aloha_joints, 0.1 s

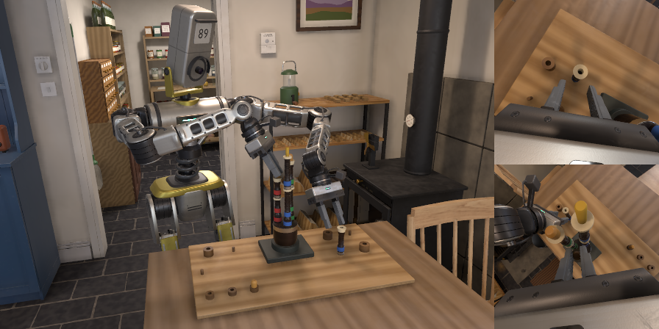R joints 86 1 -74 86 -114 81 36, 471 141 277, 36 38 -85, 72 -69 0, 14. L joints 78 59 -95 99 -126 55 56, 547 299 103, 53 2 -85, 4 -100 0, 42. Torso joints 438. Base. Camera 1415 -381 658, -87 39 -31, 42 91 -4
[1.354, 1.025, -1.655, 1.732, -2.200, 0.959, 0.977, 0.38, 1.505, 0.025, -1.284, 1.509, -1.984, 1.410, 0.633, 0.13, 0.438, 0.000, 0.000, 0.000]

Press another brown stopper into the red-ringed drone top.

[1.306, 0.977, -1.661, 1.647, -2.225, 0.904, 0.975, 0.38, 1.503, 0.023, -1.288, 1.503, -1.982, 1.412, 0.630, 0.00, 0.437, 0.000, 0.000, 0.000]
